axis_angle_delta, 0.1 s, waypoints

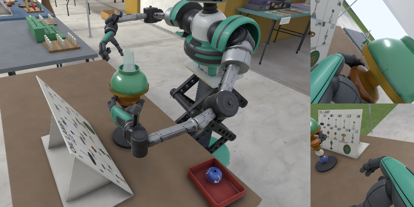R 478 -169 200, -27 64 -72, 92 40 0, 75, tips 15 1 125, 24 92 126, 6 91 125, -10 40 66, -22 39 60. L 525 229 183, -62 -79 0, -79 62 1, 82, tips 16 2 125, 25 -95 126, 6 -96 125, -10 -43 56, -22 -42 51. Base. Camera 726 886 618, -35 -76 -55, -92 39 5

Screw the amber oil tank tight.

right position: 0.0 0.0 0.1; rotation: -0.12 -0.95 0.29 0.3; gripper: 7.5; thumb: 0.0 0.0 0.0; index: 0.0 0.0 0.0; middle: 0.0 0.0 0.0; ring: 0.0 0.0 0.0; little: 0.0 0.0 0.0
left position: 0.1 -0.1 0.0; rotation: 0.05 -0.01 -1.00 11.0; gripper: 6.7; thumb: -0.4 -1.4 0.1; index: -0.2 1.0 0.1; middle: -0.1 0.8 0.0; ring: 0.0 0.1 0.0; little: 0.1 0.1 0.1
base: 0.0 0.0 -0.1
